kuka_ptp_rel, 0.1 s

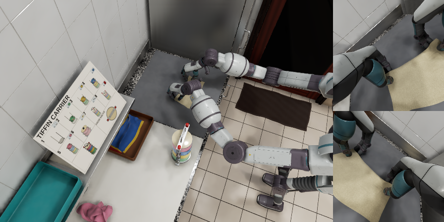R joints 73 23 -27 75 32 -73 9, 934 -224 21, 0 1 -100, 99 17 0, 20, tips 21 37 153, 30 77 155, 6 79 154. L joints 87 9 -52 63 30 -69 31, 955 -43 21, -1 0 -100, -98 18 1, 20, tips 21 -38 153, 30 -78 155, 6 -78 154. Torso joints 444. Base. Camera 616 904 1519, 21 -47 -86, -91 -40 0

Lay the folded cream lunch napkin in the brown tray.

R: PTP_REL {A1 -0.15, A2 0.11, A3 0.05, A4 0.29, A5 0.02, A6 -0.10, A7 0.08}
R: GRIP(11.4)
R: SET_thumb({thumb_x 0.1, thumb_y 1.5, thumb_z 0.1})
R: SET_index({index_x 0.0, index_y -1.6, index_z 0.0})
R: SET_middle({middle_x 0.0, middle_y -1.8, middle_z 0.0})
L: PTP_REL {A1 -0.18, A2 0.21, A3 0.01, A4 0.54, A5 -0.07, A6 -0.22, A7 0.16}
L: GRIP(10.7)
L: SET_thumb({thumb_x -0.2, thumb_y -1.5, thumb_z 0.1})
L: SET_index({index_x 0.0, index_y 1.3, index_z 0.0})
L: SET_middle({middle_x 0.0, middle_y 1.8, middle_z 0.0})
